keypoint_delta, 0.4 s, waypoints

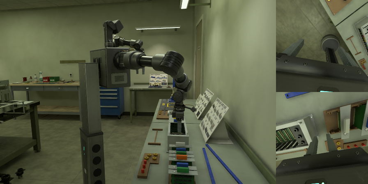R 248 428 1265, 0 100 0, -16 0 -99, 28. L 20 127 2139, 0 100 0, 49 0 -87, 110. Base. Camera 605, 0 15 99, 100 2 0

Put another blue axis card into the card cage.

R476508334501500499501500499 L500500500500500500500500500
